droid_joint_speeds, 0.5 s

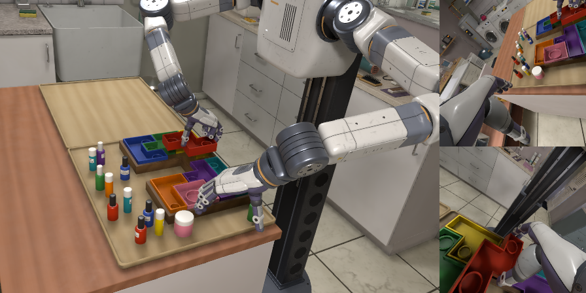R joints 74 14 -110 92 -70 81 75, 326 -34 95, -3 -10 -99, -100 -1 3, 89, tips 15 -6 124, 24 98 125, 6 98 125, -10 43 56, -22 42 51. L joints 38 81 -51 94 113 -53 -57, 479 420 198, 0 0 -100, -57 82 0, 96, tips 15 12 123, 21 -106 124, 4 -106 125, -13 -107 122, -28 -104 102. Torso joints 871. Base. Camera 854 953 715, -45 -74 -49, -88 46 12

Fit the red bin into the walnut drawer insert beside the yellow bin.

[0.00, -0.02, 0.00, -0.01, 0.00, 0.01, 0.00, 0.22, 0.000, 0.000, 0.000, 0.000, 0.000, 0.000, 0.000, 0.000, 0.000, 0.000, 0.000, 0.000, 0.000, 0.000, 0.000, 0.00, 0.00, 0.00, -0.01, 0.01, 0.00, -0.01, 0.00, 0.000, 0.000, 0.000, 0.000, 0.000, 0.000, 0.000, 0.000, 0.000, 0.000, 0.000, 0.000, 0.000, 0.000, 0.000, 0.000, 0.000, 0.000, 0.000]
